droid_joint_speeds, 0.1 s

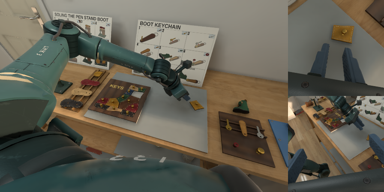R joints 71 108 -54 127 -15 63 -68, 300 -248 373, 20 91 -36, 98 -20 3, 110. L joints 89 44 -109 107 -120 36 35, 527 96 85, 47 -43 -77, -68 -73 -1, 25. Torso joints 397. Base. Head 32 47. Camera 97 42 504, 58 36 -73, 53 -85 0

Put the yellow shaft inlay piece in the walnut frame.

[0.06, -0.09, 0.22, -0.10, -0.01, 0.10, 0.28, 0.00, 0.07, -0.43, 0.01, -0.15, -0.30, 0.27, 0.68, 0.77, -0.072, 0.000, 0.000, 0.00, 0.00, 0.00]
